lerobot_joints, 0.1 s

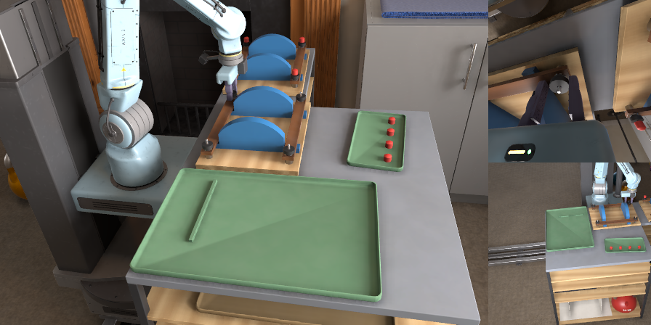R joints 12 6 52 131 -20 53 33, 316 194 60, 0 0 -100, 6 100 0, 34. Torso joints 238. Base. Camera 638 -971 654, -21 79 -58, 98 21 -6
{"j1.pos": 11.8, "j2.pos": 5.5, "j3.pos": 51.6, "j4.pos": 131.0, "j5.pos": -19.8, "j6.pos": 53.3, "j7.pos": 32.9, "grip.pos": 47, "t1.pos": 238.1, "forward.pos": 0.0, "left.pos": 0.0, "turn_left.pos": 0.0}

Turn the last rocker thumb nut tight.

{"j1.pos": 14.0, "j2.pos": 4.4, "j3.pos": 54.2, "j4.pos": 132.1, "j5.pos": -18.7, "j6.pos": 52.5, "j7.pos": 8.9, "grip.pos": 47, "t1.pos": 238.1, "forward.pos": 0.0, "left.pos": 0.0, "turn_left.pos": 0.0}
